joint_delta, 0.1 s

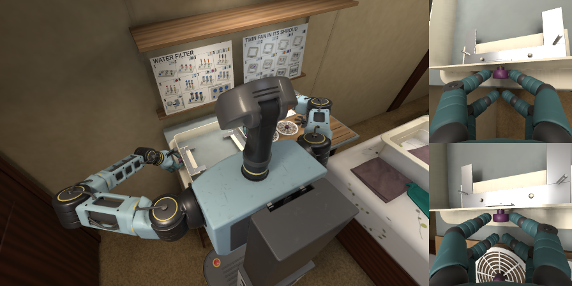R joints 78 56 -89 77 -67 88 -155, 469 -283 46, -29 38 -88, 94 -5 -33, 27, tips 18 -22 131, 19 22 131, -19 9 127, -19 -10 127. L joints 91 60 -111 111 -85 35 -144, 489 139 44, 26 -53 -81, -94 3 -33, 27, tips 19 21 130, 19 -22 131, -19 -9 127, -19 10 127. Torso joints 648. Base. Camera -188 204 828, 64 -27 -72, -44 -90 -6

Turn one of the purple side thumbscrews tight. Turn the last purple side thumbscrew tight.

R460720514833319174534502t500499500i500501500m500506501r500494501 L470335556212818819404502t500501500i500499500m500493501r500506501 B500500500
